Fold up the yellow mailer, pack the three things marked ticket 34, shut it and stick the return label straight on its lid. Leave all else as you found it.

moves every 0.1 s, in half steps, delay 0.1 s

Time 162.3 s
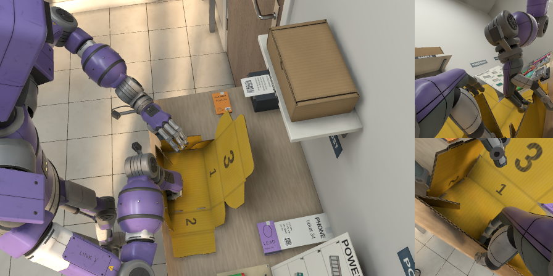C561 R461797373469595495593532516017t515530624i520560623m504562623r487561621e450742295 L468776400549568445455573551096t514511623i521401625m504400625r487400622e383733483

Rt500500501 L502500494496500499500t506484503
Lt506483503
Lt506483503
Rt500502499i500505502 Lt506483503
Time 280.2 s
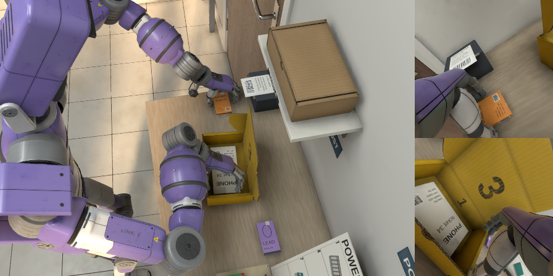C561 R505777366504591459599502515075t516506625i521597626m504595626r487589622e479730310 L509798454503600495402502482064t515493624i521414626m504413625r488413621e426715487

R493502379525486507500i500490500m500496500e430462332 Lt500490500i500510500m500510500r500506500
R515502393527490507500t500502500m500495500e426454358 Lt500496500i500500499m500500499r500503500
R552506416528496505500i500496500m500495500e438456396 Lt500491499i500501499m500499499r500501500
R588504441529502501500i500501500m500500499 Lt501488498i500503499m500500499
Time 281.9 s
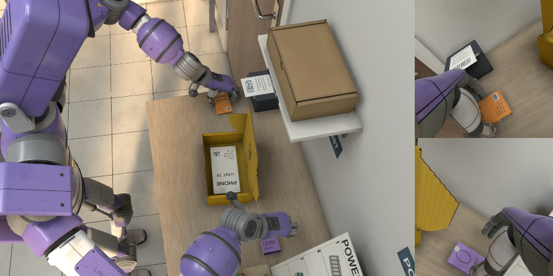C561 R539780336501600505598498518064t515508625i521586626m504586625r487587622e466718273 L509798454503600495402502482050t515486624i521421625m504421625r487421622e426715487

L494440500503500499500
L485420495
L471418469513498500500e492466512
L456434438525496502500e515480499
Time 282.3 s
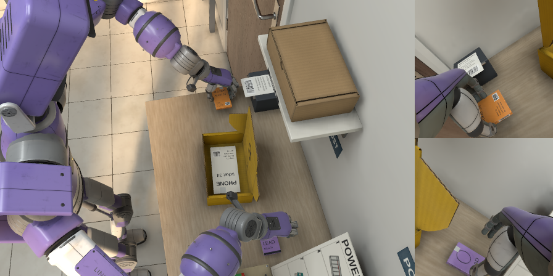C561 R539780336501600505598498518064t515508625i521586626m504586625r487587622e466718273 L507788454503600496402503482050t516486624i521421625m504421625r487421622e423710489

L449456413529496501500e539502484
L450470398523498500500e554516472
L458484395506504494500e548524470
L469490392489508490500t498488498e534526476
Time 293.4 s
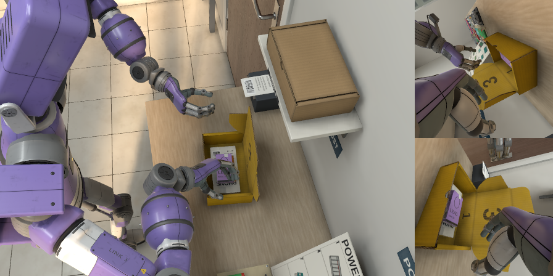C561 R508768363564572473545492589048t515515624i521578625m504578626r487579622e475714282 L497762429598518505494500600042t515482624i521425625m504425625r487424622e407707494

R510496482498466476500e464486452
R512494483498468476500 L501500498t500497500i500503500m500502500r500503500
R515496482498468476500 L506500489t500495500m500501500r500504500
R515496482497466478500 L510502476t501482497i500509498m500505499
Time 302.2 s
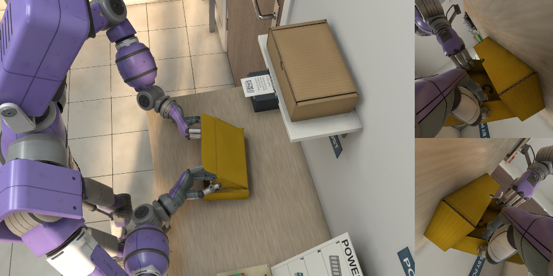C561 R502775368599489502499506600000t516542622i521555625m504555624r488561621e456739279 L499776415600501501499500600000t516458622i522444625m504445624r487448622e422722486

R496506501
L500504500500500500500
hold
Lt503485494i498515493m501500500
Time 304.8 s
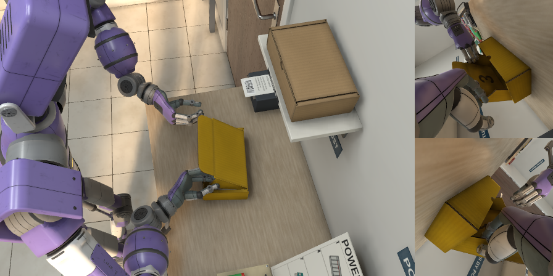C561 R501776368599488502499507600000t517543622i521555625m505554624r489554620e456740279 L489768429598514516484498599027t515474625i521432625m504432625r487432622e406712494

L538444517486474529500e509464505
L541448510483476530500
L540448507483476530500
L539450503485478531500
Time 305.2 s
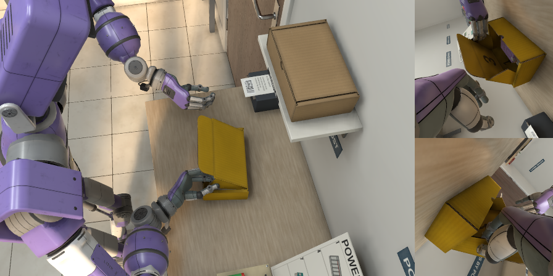C561 R501776368599488502499507600000t517543622i521555625m505554624r489554620e456740279 L496757434589534530467502595027t515474625i521432625m504432625r487432622e406704495

L534454495487482532500t500502500i500499500m500498500r500498500
L519468470491498533500
L505482449497512533500
L492496436500524530500e555456481
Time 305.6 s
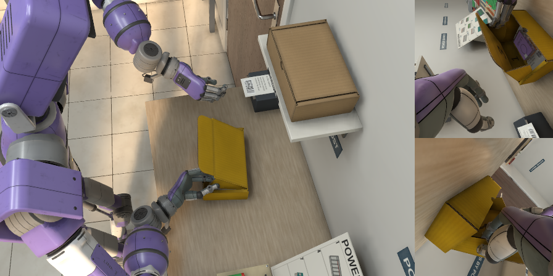C561 R501776368599488502499507600000t517543622i521555625m505554624r489554620e456740279 L503748432576555535458501591029t515475625i521431625m504431625r487430622e414697494

L486504430503528528500
L483508425504532527500
Ri498475486m500493497r500499500 L483508425504532525500
L485508427502530524500
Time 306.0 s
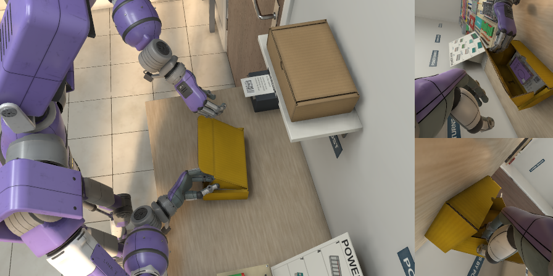C561 R501776368599488502499507600000t517543622i521555625m505554624r489554620e456740279 L500749418569569522476493597030t515476625i521431625m504430625r487430622e426688490

L482510428502530524500
L481516439502524524500
Rt503524488i499482491m500495498 L480520453501518522500
Rt501507497i500495498m500499499 L480524472501508515500
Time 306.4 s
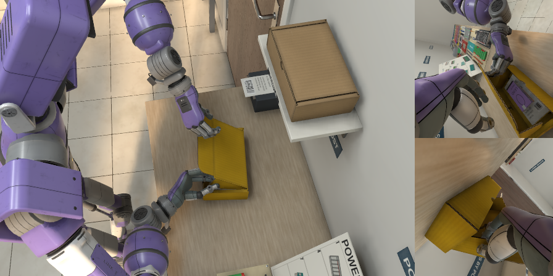C561 R501776368599488502499507600000t517543622i521555625m505554625r489554620e456740279 L496751403560580511498488599030t515476625i521431625m504430625r487430622e439678482

Rt500499500i501501500m500501500r500501500 L481524487501502511500
Rt501499500i503501500m500501500r500502500 L489516496
Rt500499500i501502500m500502500r500503500
Rt500499500i500502500m500503500r500503500
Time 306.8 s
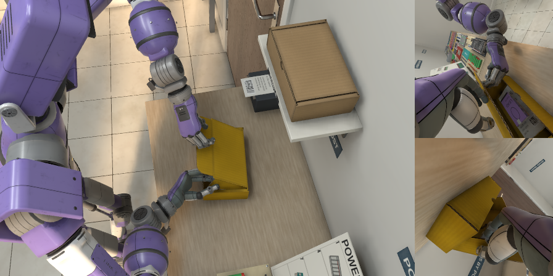C561 R501776368599488502499507600001t517540623i521556625m504555625r488555620e456740279 L493756399553584509503488599030t515476625i521432625m504430625r487430622e443677479

Rt499494500i500506500m500506500r500507501 Li501497501
Rt498489500i500507500m500508500r500508501
Rt498489501r499506501
Rt499494501r499504501
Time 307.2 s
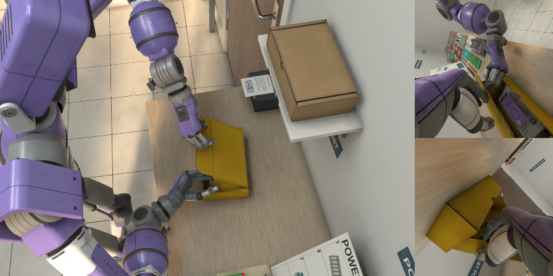C561 R501776369599488502499507600012t517535623i521562625m504561625r488562621e456740279 L493756399553584509503488599030t515476625i521431626m504430625r487430622e443677479

R496500499t499496501i500504500m500504501r499504501 Li500498500
R485500499
R468502495
R443500489501502504500 Li500498500
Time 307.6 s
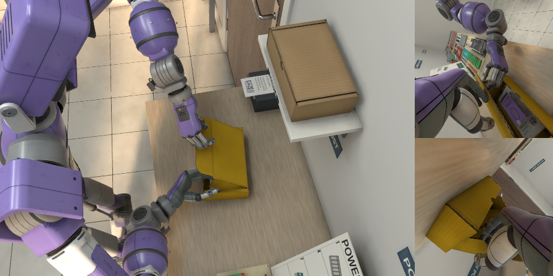C561 R500776368599488502499507600025t515527624i521567625m504567625r487567622e456740279 L493756399553584509503488599030t515476625i521431625m504430625r487430622e443677479

R431498479501504509500t500496500i500503500m500503500r500504500 L498502499
R452492467503506522500t500493500i500507500m500507500r500507500 L491512495
R485490457504508531500e491464459 L482526492
R504486451504508537500 L470546488
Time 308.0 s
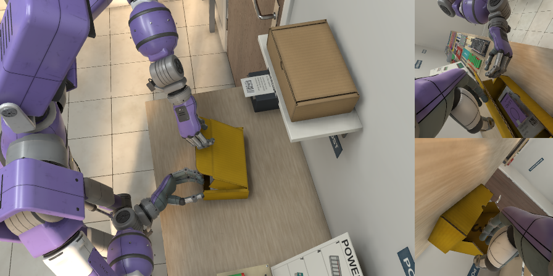C561 R489776364600496500501506600032t515524624i521570625m504570625r487571622e450740275 L492756399553584509503488599031t515476625i521430625m504430625r487430622e443678479

R510486451504508537500t500498500 L466562488
R511486455506510538500 L467572493
R515486463506514538500t500497500i500503500m500503500r500504500 L472578497
R520486484505520534500t500491500i500508500m499509500r500509500 L479580499
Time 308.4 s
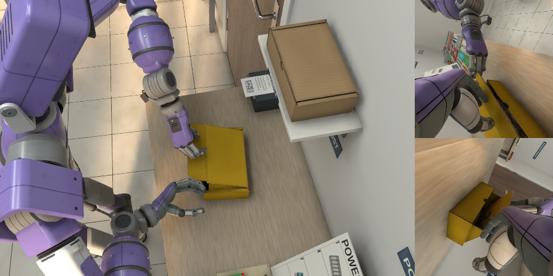C561 R490774354597523494505504600040t515520624i521574625m505574625r487574622e449730265 L486768396553584509502488599030t515476625i521431625m504430625r487430622e444691480

R527484503504524531500t500486500i500513500m500513500r500514500 L489576501e500558494
R529484520503526528500t500484500i500516500m500516500r500516500 L499560502
R530486529504528527500 L504540501
R531488534504530527500 L503526503i501499501
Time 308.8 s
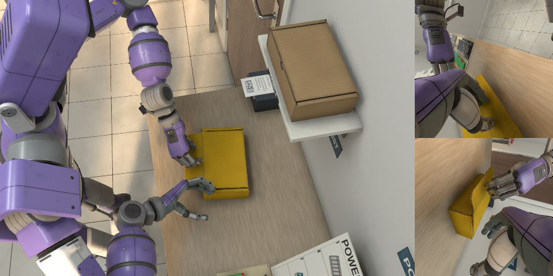C561 R495772353588544480520504598066t515507624i521587625m504587626r487588622e453727267 L483782396553584508503488599030t515476625i521431625m504430625r487430622e443703479

R533486533504532527500e560516567 L505514504
R533486533504532527500 Li502497501
R535486533504530527500 Lm501500500
R535488533504530527500 Li501497501
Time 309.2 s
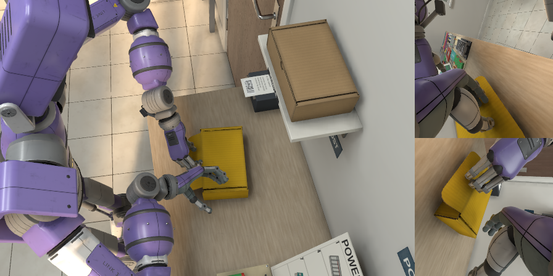C561 R500770359572559464540507591078t515501624i521593625m504593626r487594622e464731280 L483784396553584508503489599030t515476625i521432625m503431625r487430622e443705479

R532490530504530525500
R532496530508530526500
R530500529510528527500
R529506527511528525500
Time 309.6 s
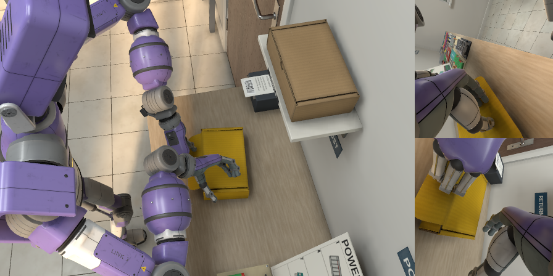C561 R506768365550572453557513581078t515501624i521593625m504593626r487594622e472733293 L484785396553584508503489599030t515476625i521431625m504431625r487430622e443705479

R529510527513526524500 Li500497501
R529512527514528526500
R527512526514528526500
R527512526513528524500
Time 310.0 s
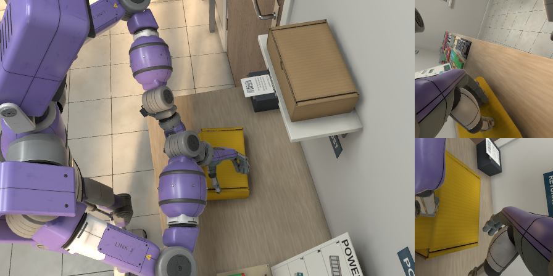C561 R511771370526583452569519570078t515501624i521593625m504593626r487594622e475734303 L483785396553584508503489599030t515476625i521431626m504431625r487430622e443705479

R530514525513528524500
R530514525515528524500
R528512524515526524500e509496535
R528514524515528524500 Li501496500
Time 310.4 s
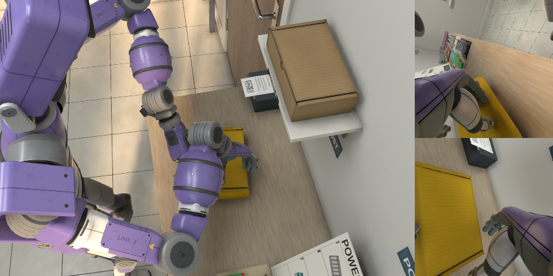C561 R515773376501590457578526557078t515501624i521593625m504593626r487594622e476735311 L483785396553584508503488599030t515476625i521431626m504431625r487430622e443705479

R528516524513528524500
R520524522512524521500
R511530517512518515500 L503500503
R502534507508510507500 L499492502i500497501
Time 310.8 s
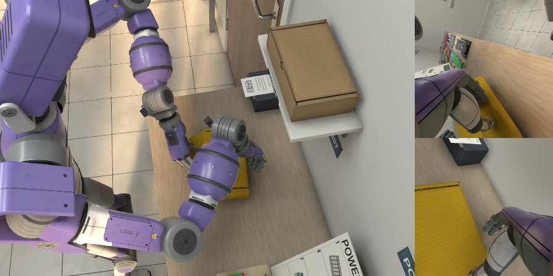C561 R519777381478592467582535544078t515501624i521593625m504593626r487594622e478735319 L484785396553584508503488599030t515476625i521430625m504431625r487430622e443705479

R495530502 L494478500
R494518500501500498500 L489458501
L485440501t500503500i500495500m500497500r501497500
L475440500499506497500t500508499i500491499m500492500r501492500
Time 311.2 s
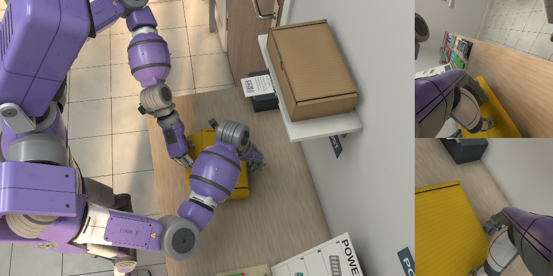C561 R519783383474592472583536542078t515501624i521593625m504593626r487594622e476737320 L482780396553584509503488599031t515476625i521428626m504431625r487430622e443702480

L465452497495514496500t500507500i500491499r500493500
L458476494492522493500i500494500
L456500491488528492500i500501500
L463520485486532493500i500503500
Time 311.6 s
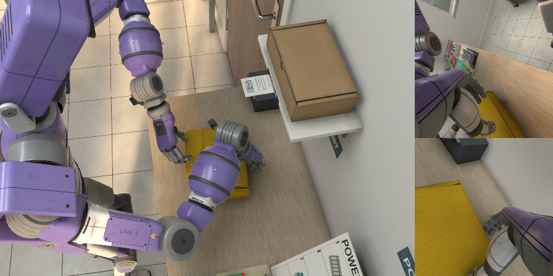C561 R519783382474592472583536542078t515501624i521593625m504593626r487594622e476737320 L476771395556583501511491599047t515483624i521419625m504423625r487422622e438696484

Rt501500500 L474530478486532493500i500503500
L487534476486528493500
L493534477487524495500
L498526482491516497500
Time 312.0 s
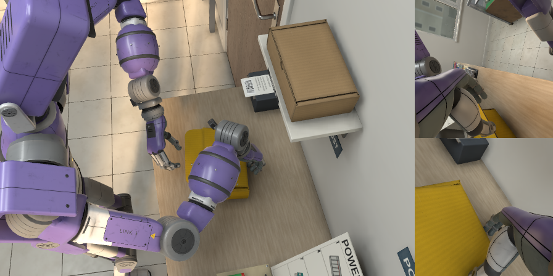C561 R519783382474592472583536542078t515500624i521593625m504593626r487594622e476737320 L470776390559579481532499595046t515484625i521422625m504423625r487422622e436700485

L500516487494510498500
L500508494
hold
hold
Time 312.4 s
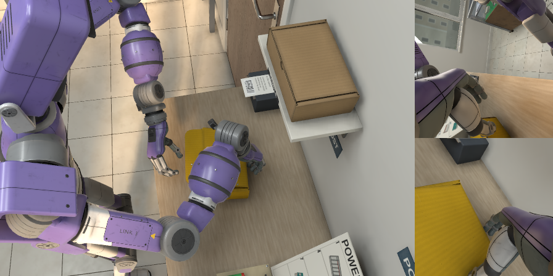C561 R519783382474592472583536542078t515500624i521593625m504593626r487594622e476737320 L470779387558576472540503592046t515484625i521422625m504423625r487422622e438703483

Rt501500501 Lt500499500r500501500
R497500501 L502500501499504504500t501497500i500501500
R495500502499498502500 L502500501497506508500t501491499i500505500m500502500r500503500
R495500502 L506502502497510514500t500498500i500504500m500504500r500503500
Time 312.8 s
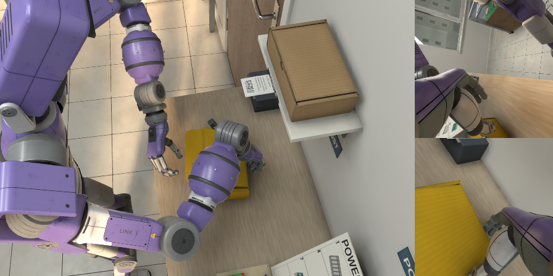C561 R519783383474592472583536542078t515500625i521593625m504593626r487594622e476737320 L470779387556577471541505591044t515482625i521423625m504423625r487423622e439702483

L507504504496514518500t500490498i500505499r500505500
Rt500501500i500496501m500499500r500495500 L509502505496516518500t499500500i500502500m500501500r500502500
Rt500508501i500492501m500497500r500494500 L509502505495514520500t500498500i500504500m500505500r500504500
Rt500515501i500489501m500495500 L509502503496512518500t501493499i500504500m500503500e533470465
